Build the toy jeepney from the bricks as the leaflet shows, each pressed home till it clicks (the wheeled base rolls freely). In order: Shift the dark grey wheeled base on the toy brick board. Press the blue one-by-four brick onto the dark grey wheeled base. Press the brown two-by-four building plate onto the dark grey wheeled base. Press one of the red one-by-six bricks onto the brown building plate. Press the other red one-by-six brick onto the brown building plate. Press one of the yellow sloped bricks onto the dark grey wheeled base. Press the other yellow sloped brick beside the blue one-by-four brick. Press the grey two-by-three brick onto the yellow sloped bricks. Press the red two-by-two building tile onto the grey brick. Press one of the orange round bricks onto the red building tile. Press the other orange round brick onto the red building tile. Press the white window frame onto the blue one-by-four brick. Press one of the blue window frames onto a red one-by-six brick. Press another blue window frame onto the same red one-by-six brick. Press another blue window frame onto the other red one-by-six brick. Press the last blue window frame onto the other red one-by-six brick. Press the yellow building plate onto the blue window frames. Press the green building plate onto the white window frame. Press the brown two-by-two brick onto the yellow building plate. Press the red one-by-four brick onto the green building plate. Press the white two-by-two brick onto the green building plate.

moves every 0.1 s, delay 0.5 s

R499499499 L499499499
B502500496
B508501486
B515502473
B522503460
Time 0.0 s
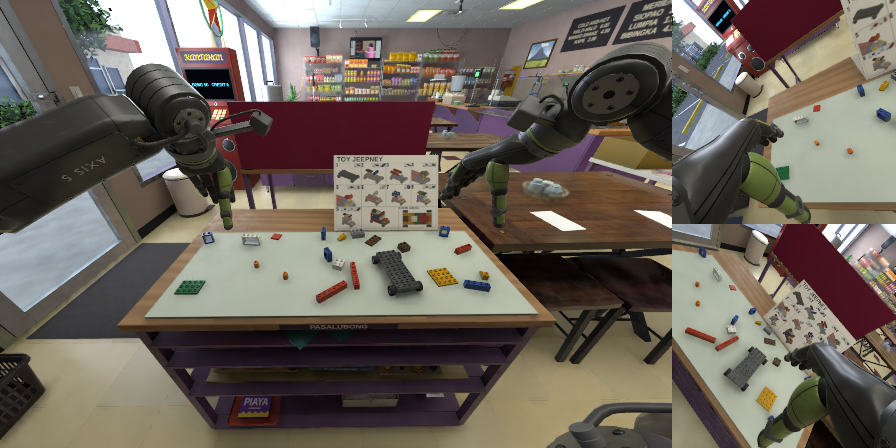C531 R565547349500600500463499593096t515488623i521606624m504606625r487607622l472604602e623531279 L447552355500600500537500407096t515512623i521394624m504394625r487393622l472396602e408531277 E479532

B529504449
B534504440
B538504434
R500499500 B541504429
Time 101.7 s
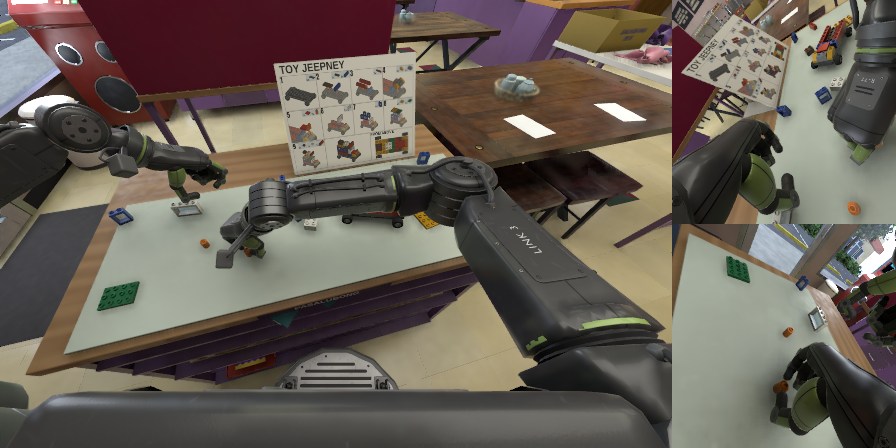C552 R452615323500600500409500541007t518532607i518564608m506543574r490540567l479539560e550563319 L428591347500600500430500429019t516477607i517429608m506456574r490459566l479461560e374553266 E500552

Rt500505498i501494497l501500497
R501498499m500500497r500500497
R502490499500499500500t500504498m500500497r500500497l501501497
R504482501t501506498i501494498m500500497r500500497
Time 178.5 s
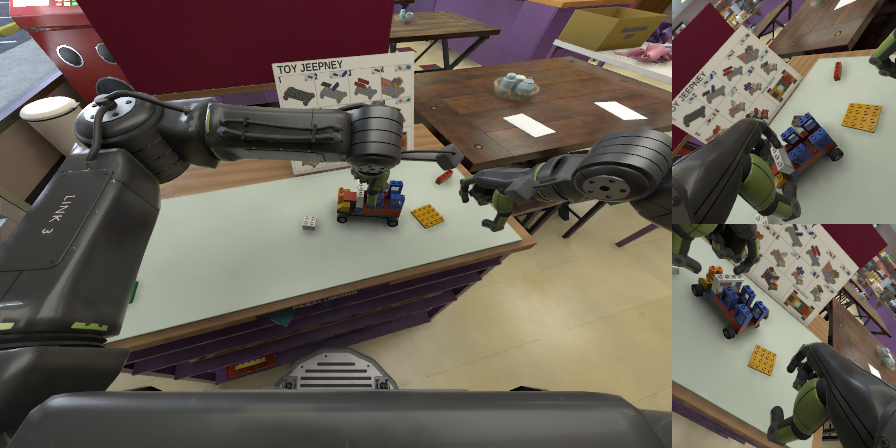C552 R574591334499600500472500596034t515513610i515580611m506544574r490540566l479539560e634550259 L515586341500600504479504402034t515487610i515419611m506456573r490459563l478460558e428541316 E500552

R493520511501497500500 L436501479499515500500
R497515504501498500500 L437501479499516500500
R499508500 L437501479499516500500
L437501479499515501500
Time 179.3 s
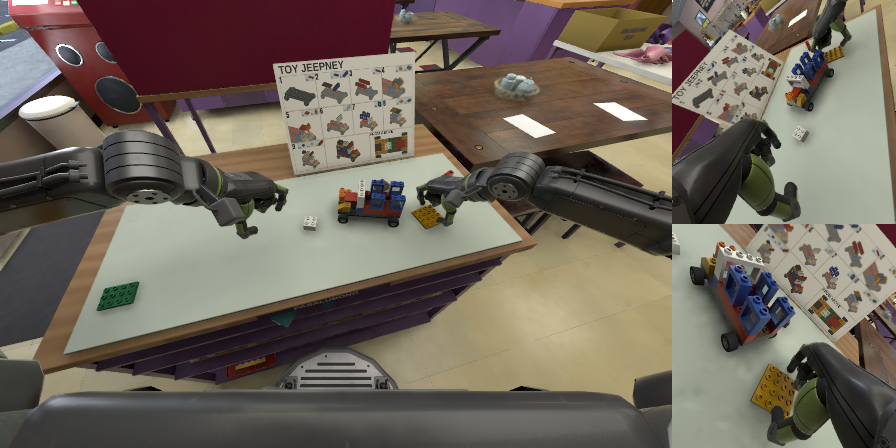C552 R564613351500600500456500590034t515513610i515580611m506544574r490540566l479539560e628557277 L461588322501600502439502421034t515487610i515419611m506456574r490459566l479461559e374549267 E500552

L437501480499515501500e503505463
L437501479499515501500e503504472
L438502480499514501500e504503480
Re500497500 L440508481499513501500e504503488
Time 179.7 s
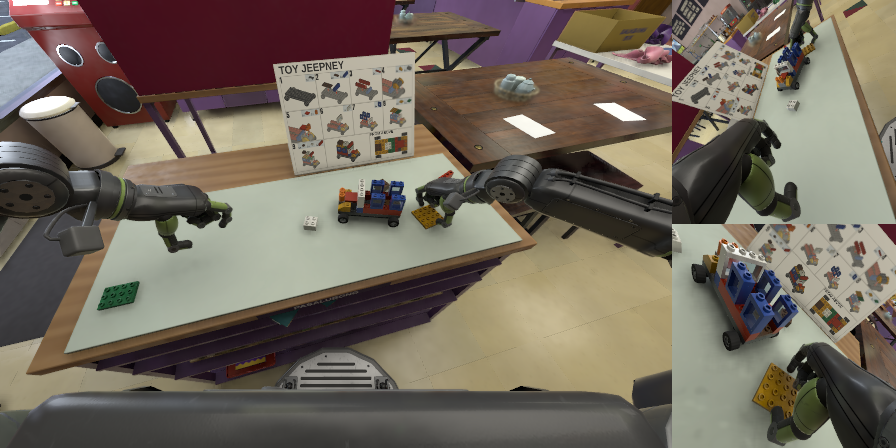C552 R564613352500600501456499590034t515513610i515580611m506544574r490540566l479539560e628557277 L436589314501600501425502434034t515487610i515419611m506456574r490459566l479461559e369551242 E500552

L454523485499512501500
L470538490499510502500
L485543495499508502500
L496537499500506501500
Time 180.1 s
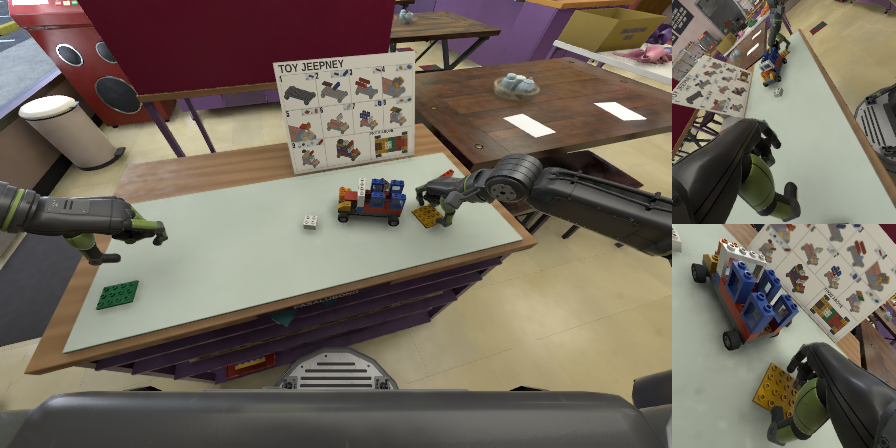C552 R564613352500600500456500590034t515513610i515580611m506544574r490540566l479539560e628556277 L409589305501600501412502452034t515487610i515419611m506456574r490459566l479461559e370551224 E500552

R501499500 L500527500500503501500
L501518500
L501509500
hold
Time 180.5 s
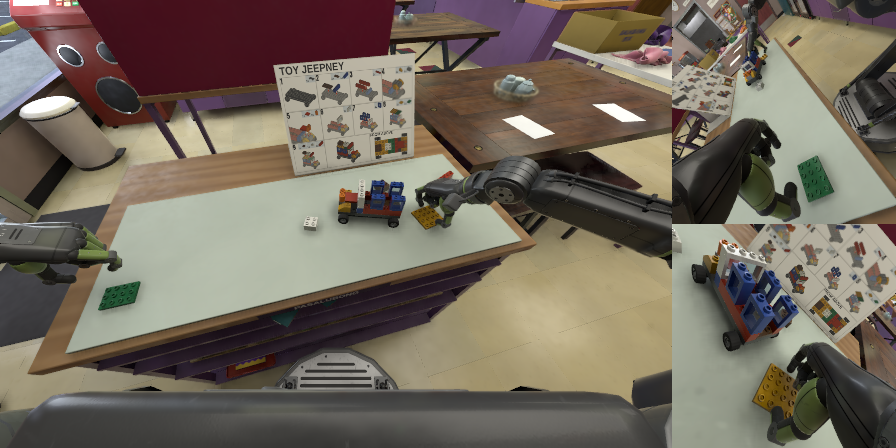C552 R564614352500600501456499590034t515513610i515580611m506544574r490540566l479539560e629557277 L389600298501600501405501468034t515487610i515419611m506456574r490459566l479461559e371553220 E500552

hold
hold
hold
hold
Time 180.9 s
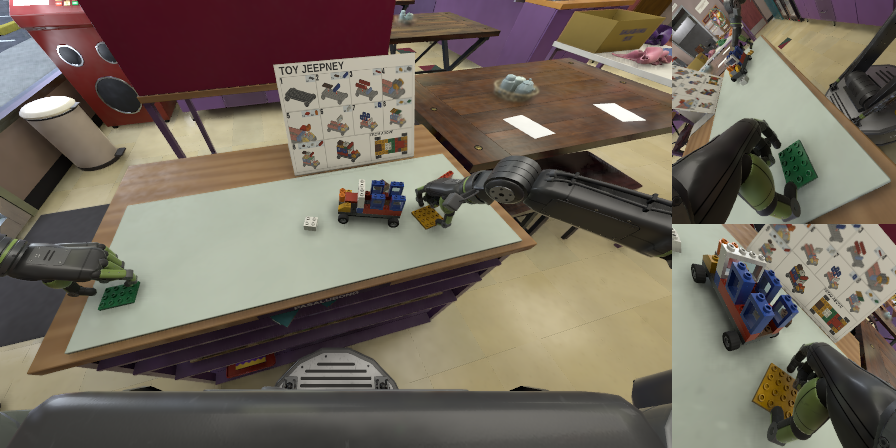C552 R564614352500600501456500590034t515513610i515580611m506544574r490540566l479539560e628557277 L387613298501600500404501473034t515487610i515419611m506456574r490459566l479461559e371552222 E500552

R502500500 L502499501
hold
hold
R501500500
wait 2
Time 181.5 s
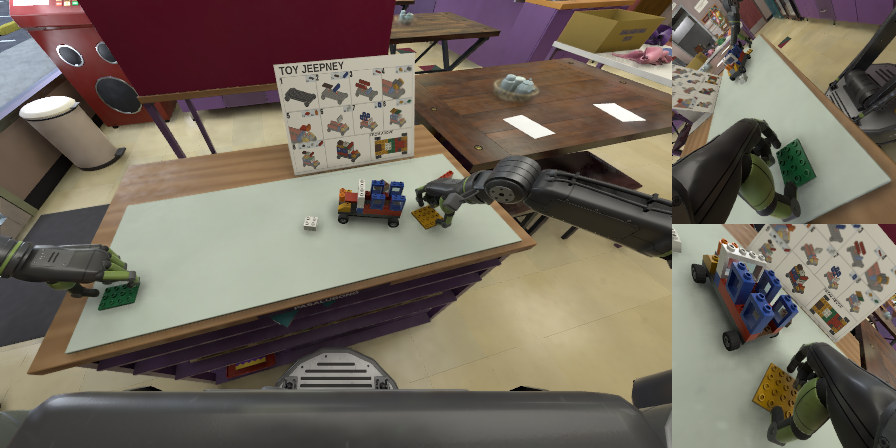C552 R564614352500600501456500590034t515513610i515580611m506544574r490540566l479539560e629557277 L388614298500600501404500473034t515487610i515419611m506456574r490459566l479461559e371552223 E500552

R501502501
R501504501500501500500
R501504500
R501503500
R501502500
R501503500
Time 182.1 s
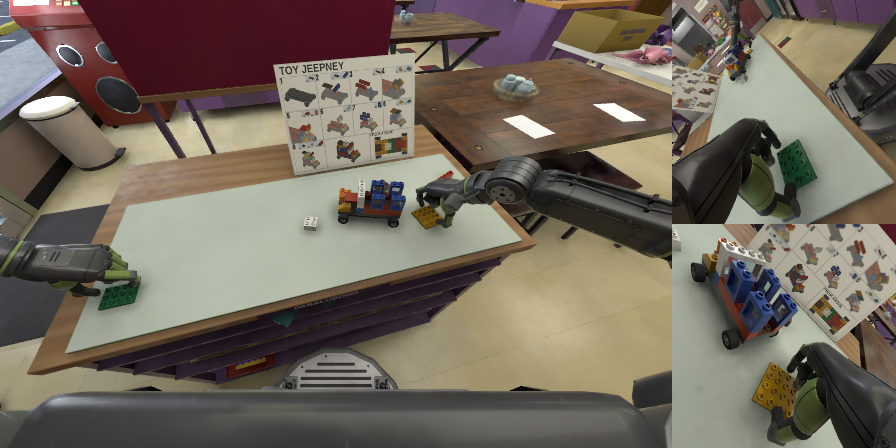C552 R565614352500600501456499590034t515513610i515580611m506544574r490540566l479539560e629557277 L388614298500600500404500473034t515487610i515419611m506456574r490459566l479461559e371552223 E500552

Ri500501500
hold
R501503500499500500500
hold
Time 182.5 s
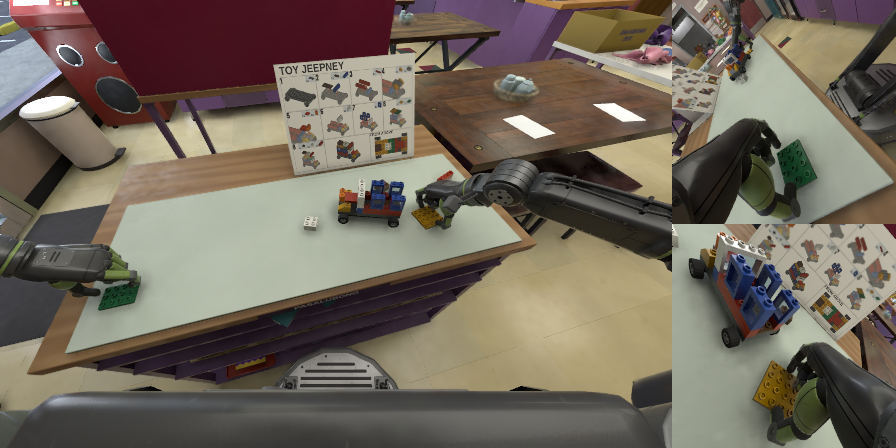C552 R565615352500600501457499590034t515513610i515580611m506544574r490540566l479539560e629557277 L388614298500600501404500473034t515487610i515419611m506456574r490459566l479461559e371552223 E500552

Rt499499500i500501501
Rt501504496i501495497
hold
Rt501505497
Rt500501500i500499500
Rt499503500i500497500m500500498r500500499l500500499
Rt499505500i500494500m500500497r500500497l500500497
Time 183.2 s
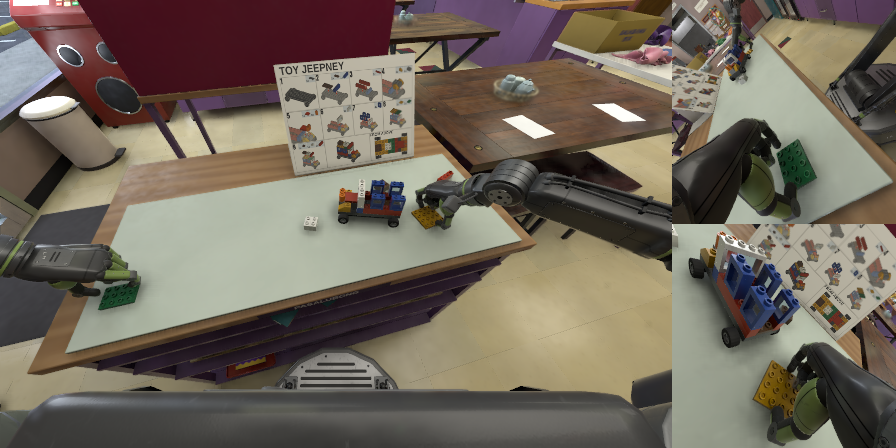C552 R565616352500600500457500590034t515513610i515580611m506544574r490540566l479539560e629558277 L388614298500600501404500473034t515487610i515419611m506456574r490459566l479461559e371552223 E500552

Rm500500497l501500497
Ri501495499m500500497r500500497
Rt500506499m500500497r500500497l501501497
Rm500500497
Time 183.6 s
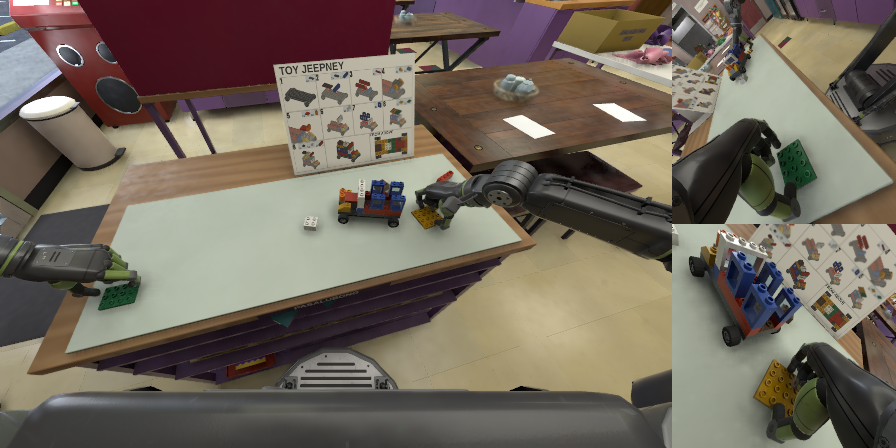C552 R565616352500600500457500590030t517516607i516578608m506544574r490540566l479539559e628558277 L388614298500600501404500473034t515487610i515419611m506456574r490459566l479461559e371552223 E500552

Rm500500497r500500497l500500498
R501499501m500500497r499500497l500500498
R501492501
R500482500500501500500m500500497r500501498l500501498
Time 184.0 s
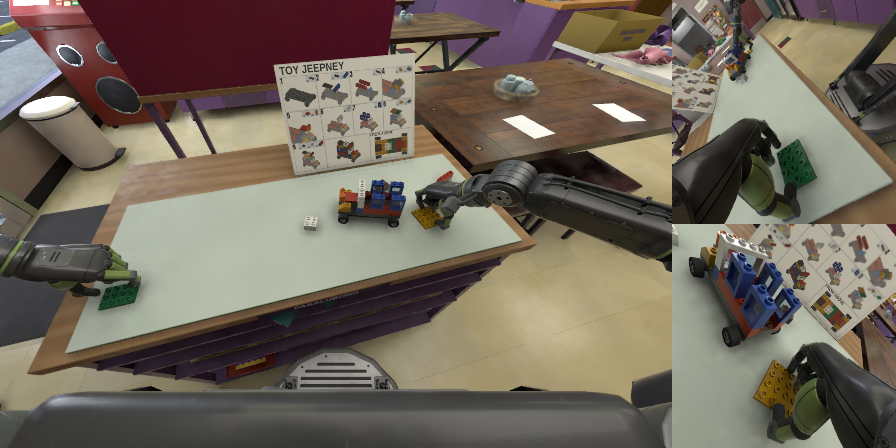C552 R565616352500600500457500590030t516516608i516578609m506544570r491540562l480539556e628558277 L388614298500600501404500473034t515487610i515419611m506456574r490459566l479461559e371552223 E500552

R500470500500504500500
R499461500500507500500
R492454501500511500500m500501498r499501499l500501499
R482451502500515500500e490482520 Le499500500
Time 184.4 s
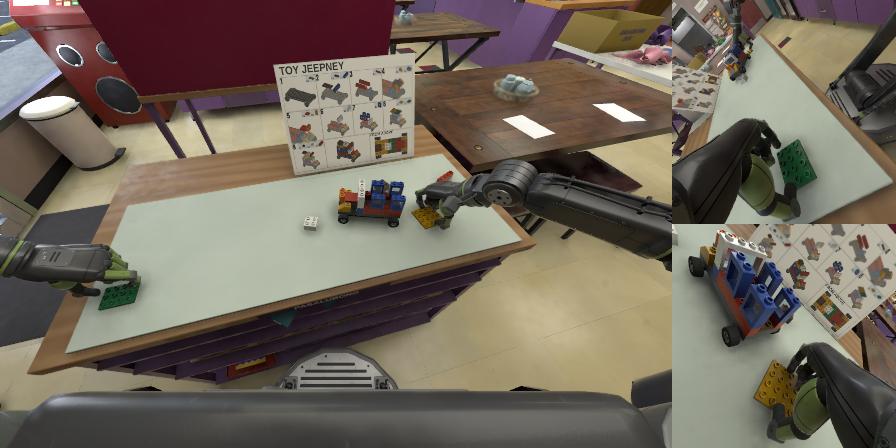C552 R565616352500600500457500590030t516516608i516578609m506544566r490540559l479540553e628558277 L388614298500600500404500473034t515487610i515419611m506456574r490459566l479461559e371552223 E500552

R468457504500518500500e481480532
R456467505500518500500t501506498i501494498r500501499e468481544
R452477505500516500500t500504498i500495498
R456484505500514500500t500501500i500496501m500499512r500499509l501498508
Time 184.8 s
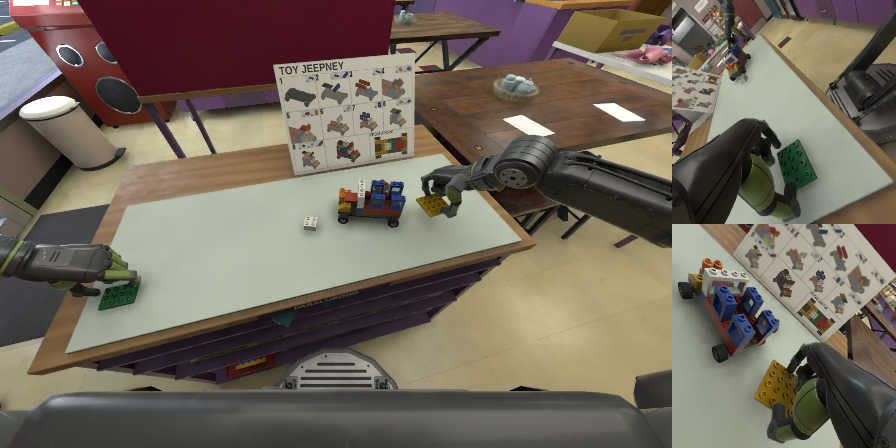C552 R564602352500600500464500593030t516516608i516578609m506544564r491541558l479540552e629554277 L388614298500600500404500473034t515487610i515419611m506456574r490459566l479461559e371552223 E500552

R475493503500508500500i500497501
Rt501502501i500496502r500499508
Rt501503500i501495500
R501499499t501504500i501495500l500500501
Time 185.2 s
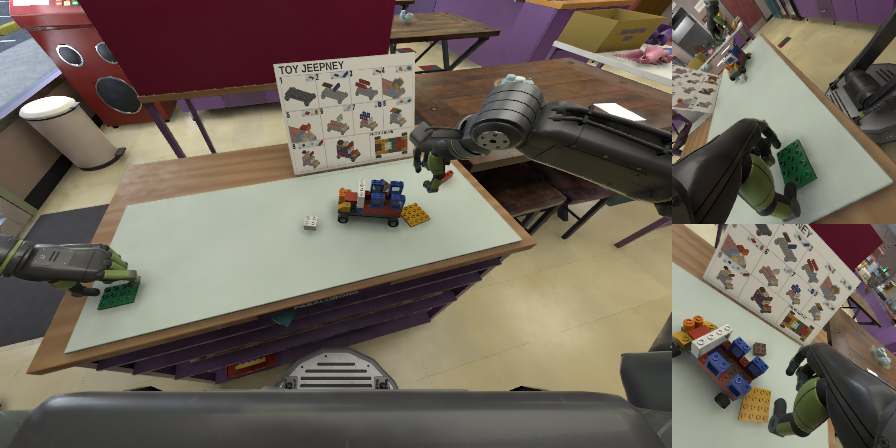C552 R546584354500600500492500600019t517524606i517571606m506545563r490542556l478541551e616545295 L388613298500600500404500473034t515487610i515419611m506456574r490459566l479461559e371552223 E500552

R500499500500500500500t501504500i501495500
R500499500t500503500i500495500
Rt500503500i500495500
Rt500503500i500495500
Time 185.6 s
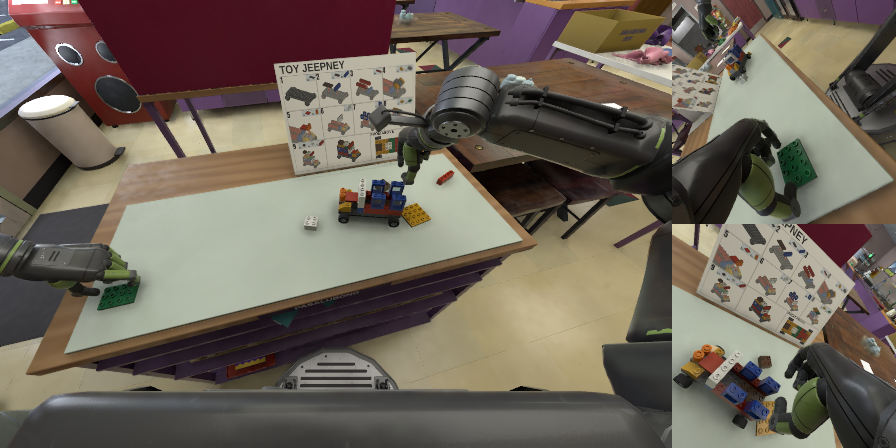C552 R540582354500600500499500600015t517525607i517566608m506544574r490540566l479539559e610543300 L388613298500600500404500473034t515487610i515419611m506456574r490459566l479461559e371552222 E500552

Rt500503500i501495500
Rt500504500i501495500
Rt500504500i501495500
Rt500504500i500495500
